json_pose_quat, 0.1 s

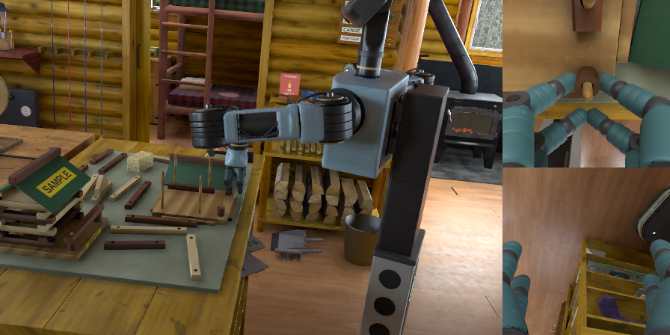R 232 -648 134, 0 0 -100, -59 81 0, 112, tips 19 -66 131, 19 66 131, -19 66 131, -19 -66 131. L 391 33 48, 0 0 -100, 33 -94 0, 14, tips 19 16 130, 19 -14 130, -19 -5 127, -19 7 128. Base. Camera -209 1324 629, 37 -87 -34, -91 -42 8
{"right": {"position": [0.232, -0.648, 0.134], "rotation": [0.000, 0.308, -0.951, -0.001], "gripper": 0.112, "thumb": [0.019, -0.066, 0.131], "index": [0.019, 0.066, 0.131], "middle": [-0.019, 0.066, 0.131], "ring": [-0.019, -0.066, 0.131]}, "left": {"position": [0.391, 0.033, 0.048], "rotation": [0.000, -0.986, -0.169, 0.001], "gripper": 0.014, "thumb": [0.019, 0.016, 0.130], "index": [0.019, -0.014, 0.130], "middle": [-0.019, -0.005, 0.127], "ring": [-0.019, 0.007, 0.128]}, "base": [0.000, 0.000, 0.000]}

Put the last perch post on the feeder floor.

{"left": {"position": [0.391, 0.033, 0.047], "rotation": [0.000, -0.986, -0.169, 0.000], "gripper": 0.000, "thumb": [0.019, 0.011, 0.129], "index": [0.019, -0.006, 0.128], "middle": [-0.019, -0.002, 0.126], "ring": [-0.019, 0.004, 0.127]}}
